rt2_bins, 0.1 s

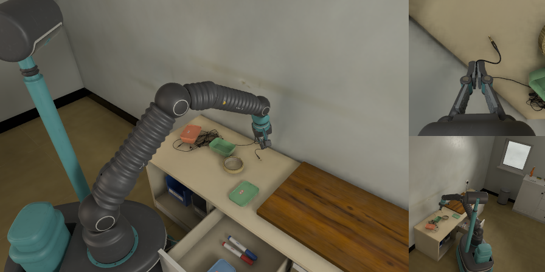R 658 380 463, 17 18 -97, -98 -9 -19, 1. Camera 399 -596 1282, 0 79 -61, 100 -4 -4

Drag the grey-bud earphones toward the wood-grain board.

0 129 132 121 128 126 132 255
